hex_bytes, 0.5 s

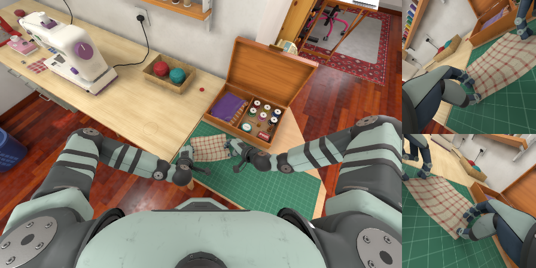R 125 698 281, -31 95 7, -28 -16 95, 24, tips 13 21 105, 20 58 105, 5 58 105, -9 34 55. L -41 699 256, 15 97 17, 16 14 -98, 23, tips 13 -22 104, 20 -58 105, 5 -58 105, -8 -34 55. Base. Head 0 62. Camera 1466, 0 88 47, 100 0 0

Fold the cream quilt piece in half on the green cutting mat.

83786577E8027FC822B0F8058057F18008008008008008008008008008537B1777815801800AC581E7ED7FF800800800800800800800800800800800800800800
